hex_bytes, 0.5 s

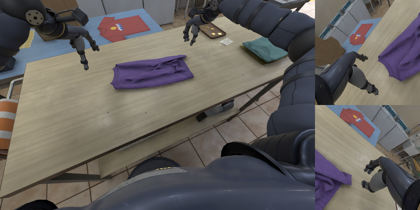R 172 357 631, 0 100 0, -41 0 91, 29, tips 15 25 124, 24 69 125, 7 69 125, -10 40 66, -21 39 60. L -263 293 408, 0 100 0, -2 0 -100, 96, tips 15 12 123, 24 -104 125, 6 -106 126, -10 -40 66, -22 -39 60. Base. Head -15 58. Camera 1295, 0 85 53, 100 0 0

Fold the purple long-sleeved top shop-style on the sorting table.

84379E86E7FE7FF82CBE68038068027FE7F98018007EC80C80080080080A80080088B68D8777FC8027B56048026AD80B7F990B8097FE9137F7800800800800800800800800800800800
